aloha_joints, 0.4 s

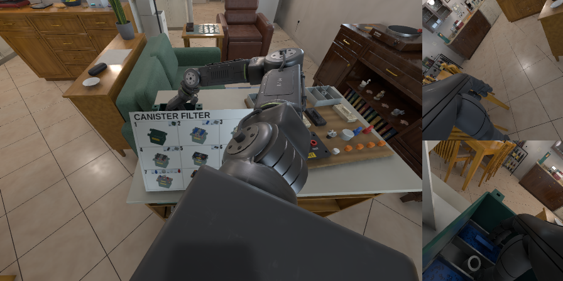R joints 41 90 -59 96 114 -42 -36, 445 -447 924, -6 7 -100, 87 49 -2, 48, tips 12 9 105, 20 70 105, 6 69 105, -8 35 48, -18 34 43. L joints -19 135 38 105 109 -60 44, 514 242 1244, 0 0 -100, -100 0 0, 81, tips 13 10 103, 18 -89 104, 3 -90 105, -11 -90 102, -24 -88 86. Torso joints 740. Base. Head -63 52. Camera 87 -69 1404, 28 -55 -78, -89 -45 0
[-0.337, 2.364, 0.656, 1.825, 1.897, -1.039, 0.766, 1.00, 0.013, 0.010, 0.103, 0.018, -0.089, 0.104, 0.003, -0.090, 0.105, -0.011, -0.090, 0.102, -0.024, -0.088, 0.086, 0.713, 1.578, -1.028, 1.680, 1.986, -0.741, -0.623, 0.60, 0.012, 0.009, 0.105, 0.020, 0.070, 0.105, 0.006, 0.069, 0.105, -0.008, 0.035, 0.048, -0.018, 0.034, 0.043, 0.740, 0.000, 0.000, 0.000, -1.101, 0.901]

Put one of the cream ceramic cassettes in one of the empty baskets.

[-0.337, 2.364, 0.656, 1.825, 1.897, -1.039, 0.766, 1.00, 0.013, 0.010, 0.103, 0.018, -0.089, 0.104, 0.003, -0.090, 0.105, -0.011, -0.090, 0.102, -0.024, -0.088, 0.086, 0.758, 1.771, -0.971, 1.832, 1.957, -0.754, -0.339, 0.63, 0.012, 0.008, 0.105, 0.020, 0.071, 0.105, 0.005, 0.070, 0.105, -0.008, 0.034, 0.054, -0.018, 0.033, 0.047, 0.740, 0.000, 0.000, 0.000, -1.099, 0.901]
